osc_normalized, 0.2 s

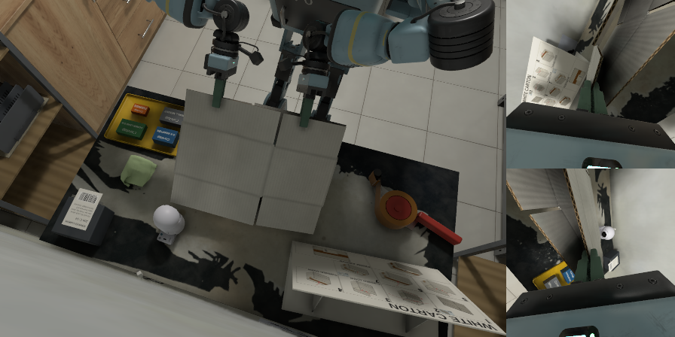R 505 -109 1027, 67 8 -74, 72 15 68, 3. L 449 114 999, 77 17 -62, -53 -39 -76, 2. Base. Camera 901 200 1727, -35 -19 -92, -43 90 -2

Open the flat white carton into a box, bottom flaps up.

[0.040, 0.056, 0.136, -0.006, 0.058, -0.008, 0.99, 0.012, 0.036, 0.113, -0.203, 0.072, 0.155, 1.00, 0.000, 0.000, 0.000]
